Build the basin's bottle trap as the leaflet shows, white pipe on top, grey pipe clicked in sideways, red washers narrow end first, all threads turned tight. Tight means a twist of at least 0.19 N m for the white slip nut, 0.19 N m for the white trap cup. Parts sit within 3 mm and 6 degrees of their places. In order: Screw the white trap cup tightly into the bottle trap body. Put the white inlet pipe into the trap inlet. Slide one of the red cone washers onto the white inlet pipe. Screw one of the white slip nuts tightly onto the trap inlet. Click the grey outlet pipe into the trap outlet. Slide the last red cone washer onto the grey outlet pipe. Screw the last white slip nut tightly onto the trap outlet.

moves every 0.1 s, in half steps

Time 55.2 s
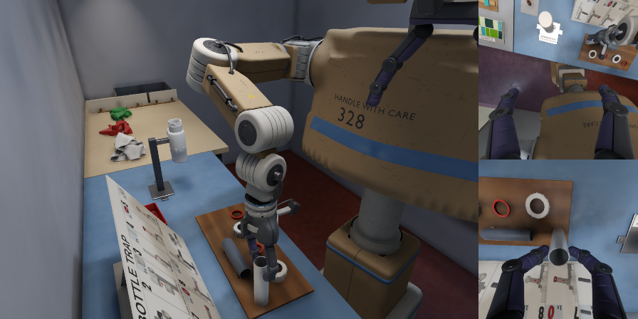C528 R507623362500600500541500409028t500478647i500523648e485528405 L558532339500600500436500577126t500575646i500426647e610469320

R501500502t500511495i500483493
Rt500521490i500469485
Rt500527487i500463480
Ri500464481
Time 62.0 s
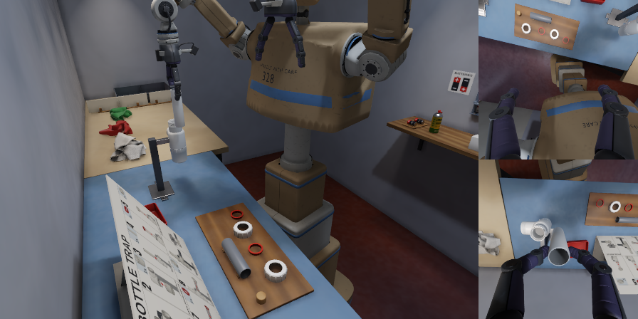C528 R447559479500600500541500409025t500480645i500521646e459485533 L524532447500600500436500577126t500575646i500426647e575469428

R463468517
R482484508t500523490i500466483
Rt500517493i500474489
Rt500511496i500482493
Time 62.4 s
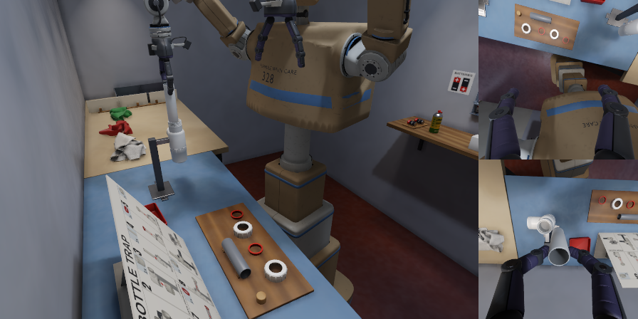C528 R443557480500600500541500409025t500480646i500521646e461483534 L523532447500600500436500577126t500575646i500426647e575469428

hold
hold
hold
hold
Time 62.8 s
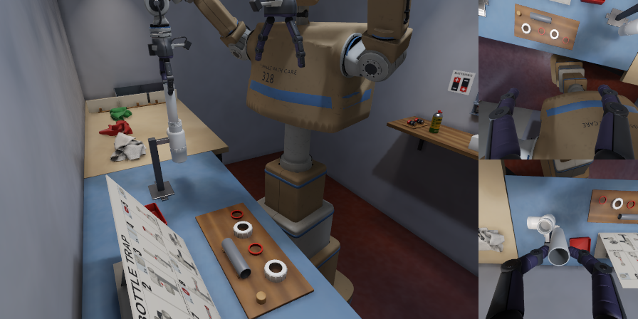C528 R443557480500600500541500409026t500479646i500521646e461483534 L523532447500600500436500577126t500575646i500426647e575469428

hold
R504498502
hold
hold
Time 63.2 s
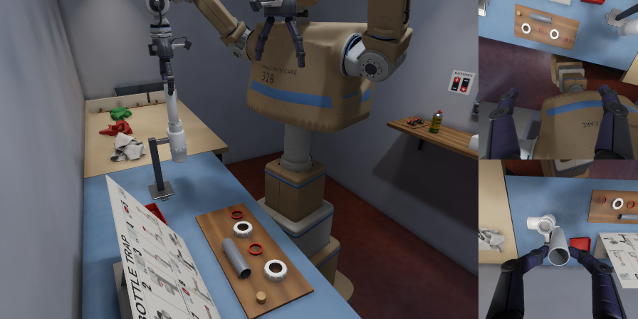C528 R443557480500600500541500409026t500479646i500521646e461483534 L523532447500600500436500577126t500575646i500426647e575469428

hold
hold
hold
hold
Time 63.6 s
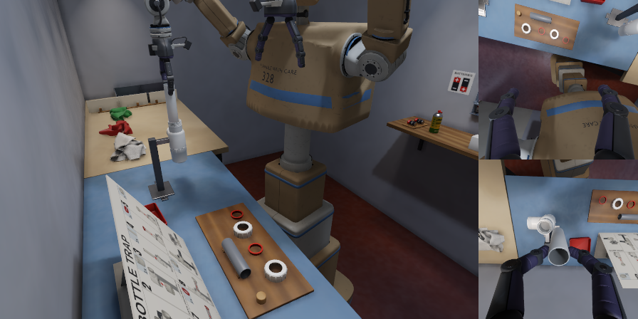C528 R443557480500600500541500409026t500479646i500521646e461483534 L523532447500600500436500577126t500575646i500426647e575469428

R502498511
R499500522497500499500
R495502535
R492502546
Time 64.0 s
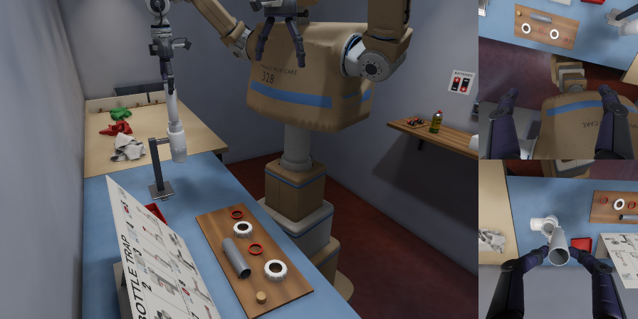C528 R442558485500600499541499409026t500479646i500521646e458483539 L523532447500600500436500577126t500575646i500426647e575469428

R494504545499500498500
R496506537
R500508521
R502510508500500500500
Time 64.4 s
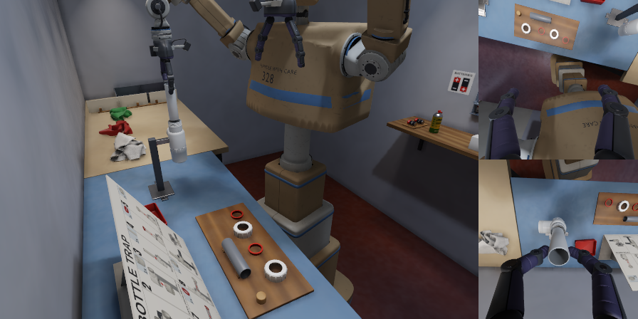C528 R441559491501600498540498409026t500479646i500521646e454483546 L523532447500600500436500577126t500575646i500426647e575469428

R503512501
R503514501
R503510501
R503506501
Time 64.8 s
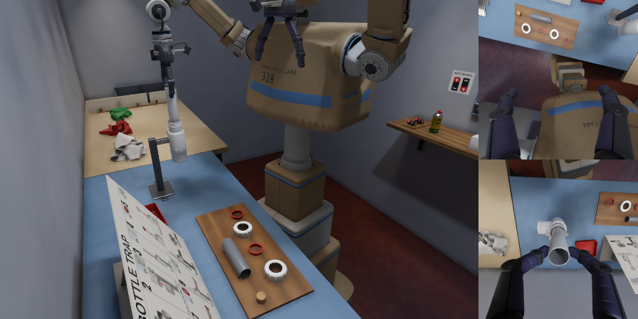C528 R441562491501600498541498409026t500479646i500521646e453485546 L523532447500600500436500577126t500575646i500426647e575469428

hold
hold
hold
hold
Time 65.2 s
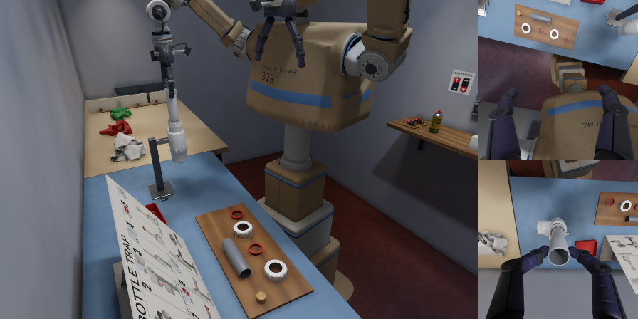C528 R441563491501600498541498409026t500479646i500521646e453485546 L523532447500600500436500577126t500575646i500426647e575469428

hold
hold
R503496501
hold
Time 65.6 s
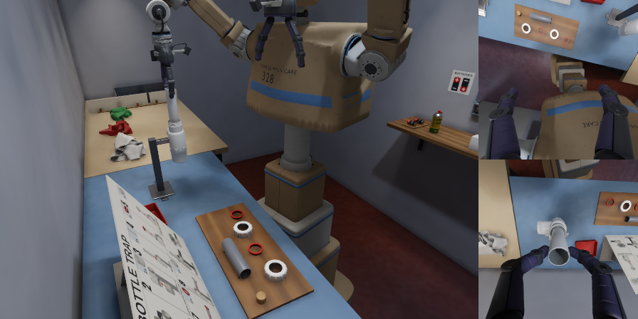C528 R441562491501600498541498409026t500479646i500521646e453485546 L523532447500600500436500577126t500575646i500426647e575469428

hold
hold
R503502501
R503510501
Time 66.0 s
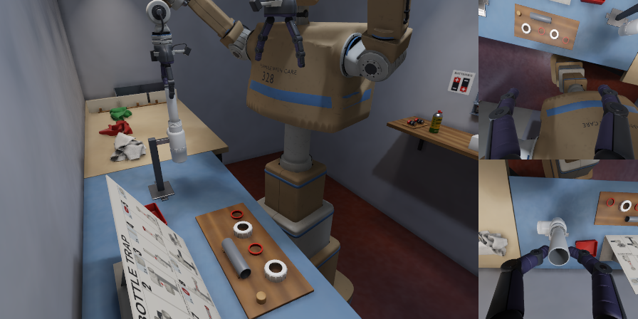C528 R441563491501600498541498409026t500479646i500521646e453485546 L523532447500600500436500577126t500575646i500426647e575469428

R503518501
R504524502
R504522502
R505518501
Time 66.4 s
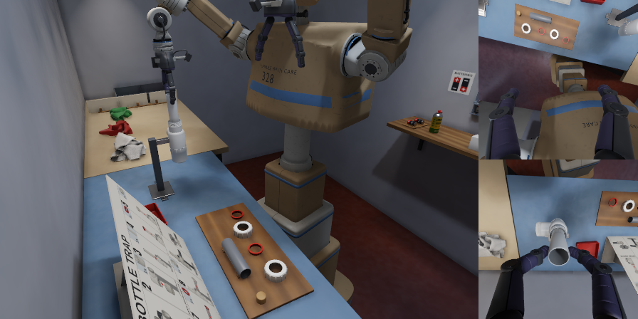C528 R441567491501600498540498409026t500479646i500521646e450488546 L523532447500600500436500577126t500575646i500426647e575469428

R503510501
R503504501
R503500501
hold
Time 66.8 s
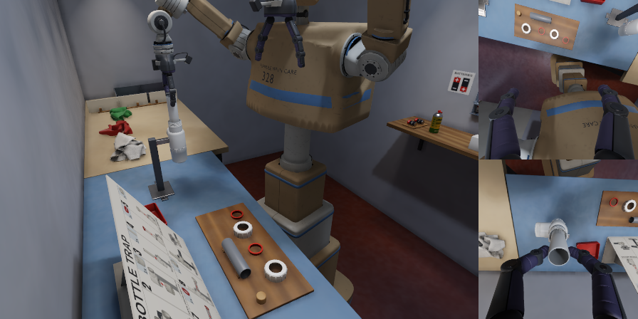C528 R441569491501600498541498409026t500479646i500521646e450489546 L523532447500600500436500577126t500575646i500426647e575469428

hold
R503496501t500506498i500490497
R503494501t500501500i500499500
R503484501t500498500i500502500
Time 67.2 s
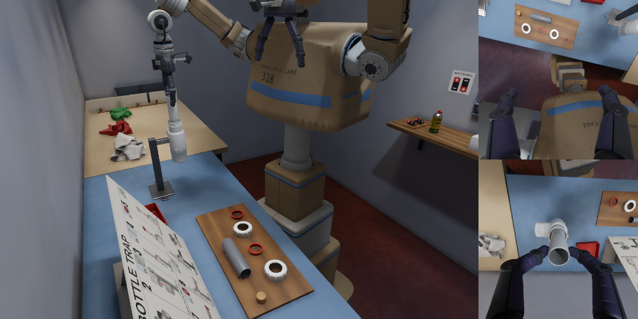C528 R441569491501600498541498409028t500478646i500522647e450488546 L523532447500600500436500577126t500575646i500426647e575469428

R504474500t500496500i500504500
R512458497t500490500i500510500e523476496
R524450493t500490500i500510500
R551462480500498500500i500507500
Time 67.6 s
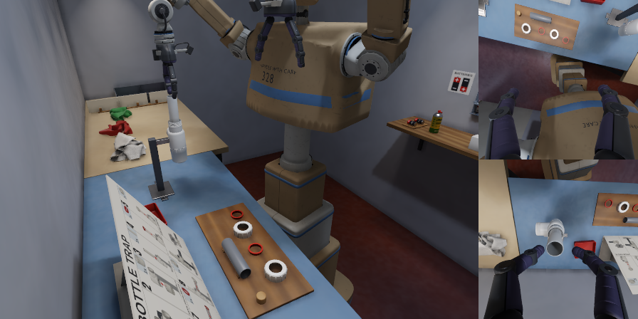C528 R444561490501600498541498409048t500468646i500532647e454484546 L523532447500600500436500577126t500575646i500426647e575469428

R579484468500492500500
R597506460500480500500
R602522456500470500500
R607532453500460500500
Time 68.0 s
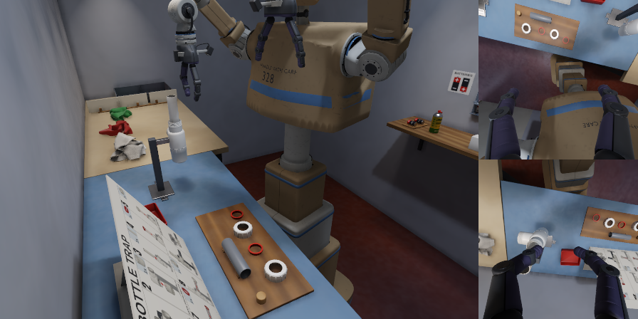C528 R463563481500600498555498416051t500466646i500533647e458483539 L523532447500600500436500577126t500575646i500426647e575469428

R608542455500454500500e528510437
R580558467498454501500e517518446
R553580480500454500500e501534451
R523604491499452498500e484550454
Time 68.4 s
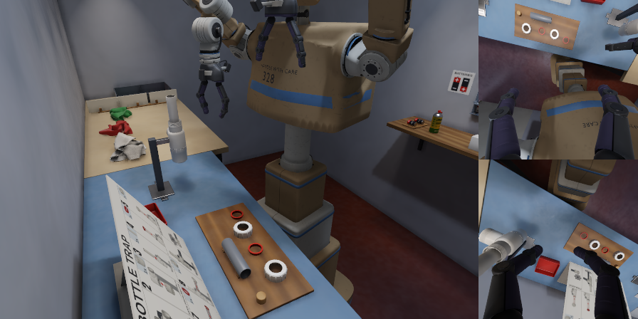C528 R478577474500600499579500438051t500466646i500533647e461487527 L524532446500600500436500577126t500575646i500426647e575469428

R506618499499452498500
R502624503498452501500
R502618503498454501500
R501616502498454501500
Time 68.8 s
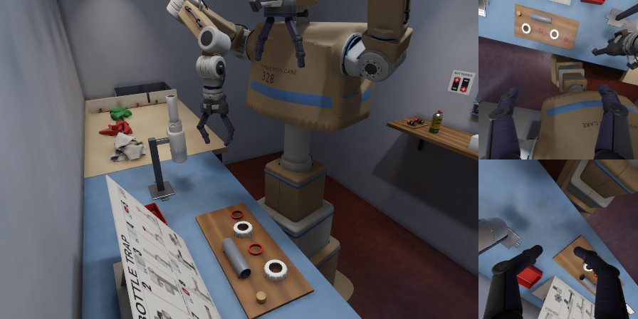C528 R478602474501600499595499468051t500466646i500533647e458500517 L523532447500600500436500577126t500575646i500426647e575469428

R501614502500454500500e496570458
R501620502500452500500e503576457
R499618503498454501500e501588462
R499596503498464501500e495586475
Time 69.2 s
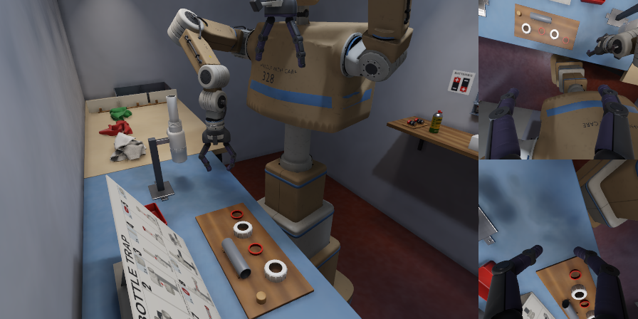C528 R478627474501600500600499500051t500466646i500533647e457516509 L524532446500600500436500577126t500575646i500426647e575469427

R499560503498476501500e494556490
R499528503498488501500e500532493
R501508502
hold
